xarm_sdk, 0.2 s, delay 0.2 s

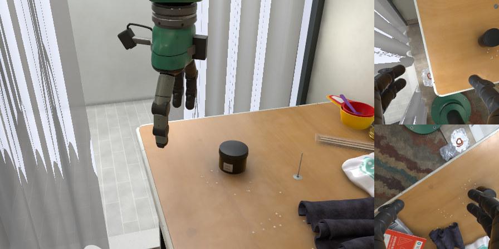R 585 -298 224, 0 5 -100, 56 83 4, 96, tips 0 -59 146, 12 55 147, -12 55 147. L 718 59 209, 23 -14 -96, -33 -94 6, 96, tips 0 58 146, 12 -55 147, -12 -55 147. Camera 443 -774 492, 28 82 -50, 95 -32 0
right.set_servo_cartesian([585.4, -298.0, 223.8, 177.7, -1.7, 146.0])
right.set_gripper_position(649)
right.move_thumb(0.0, -58.6, 145.8)
right.move_index(11.5, 54.7, 146.8)
right.move_middle(-11.5, 54.7, 146.8)
left.set_servo_cartesian([718.1, 58.9, 208.7, 176.7, -14.9, -18.5])
left.set_gripper_position(650)
left.move_thumb(0.0, 58.4, 146.0)
left.move_index(11.5, -55.1, 146.9)
left.move_middle(-11.5, -55.1, 146.9)

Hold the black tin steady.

right.set_servo_cartesian([626.5, -271.1, 213.2, 176.5, -3.7, 128.1])
right.set_gripper_position(574)
right.move_thumb(0.0, -56.5, 145.8)
right.move_index(11.5, 48.5, 146.9)
right.move_middle(-11.5, 48.5, 146.9)
left.set_servo_cartesian([707.8, 20.2, 185.7, 174.3, -29.2, -22.4])
left.set_gripper_position(606)
left.move_thumb(0.0, 57.2, 146.0)
left.move_index(11.5, -52.7, 146.9)
left.move_middle(-11.5, -52.7, 146.9)
